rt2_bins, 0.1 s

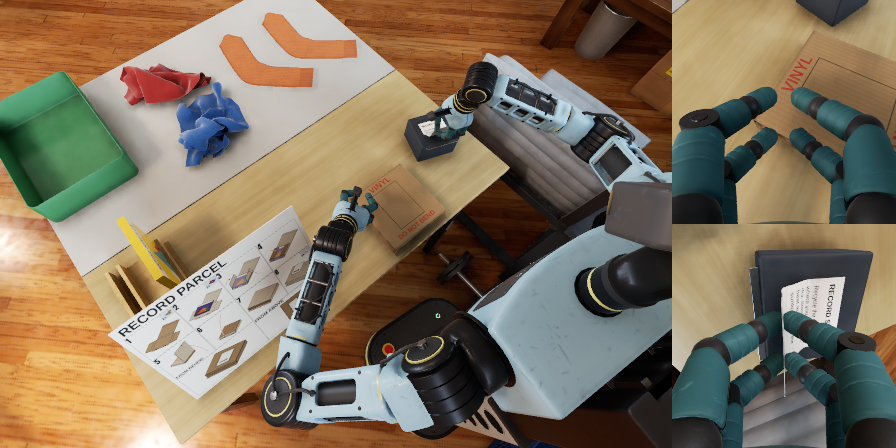R 536 -239 925, 19 -4 -98, 96 -23 19, 0, tips 19 -6 130, 19 6 131, -19 6 131, -19 -6 130. L 479 78 913, 46 -67 -59, -82 -57 0, 9, tips 18 13 131, 19 -13 131, -19 -13 131, -19 12 131. Base. Camera 149 370 1789, 33 -21 -92, -53 -85 1

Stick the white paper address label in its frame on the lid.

0 136 126 136 128 128 128 255 128 128 128 128 128 128 128 128 128 128 128 128 128 128 128 128 128 128 234 128 128 128 128 128 128 128 128 128 128 128 128 128 128 128
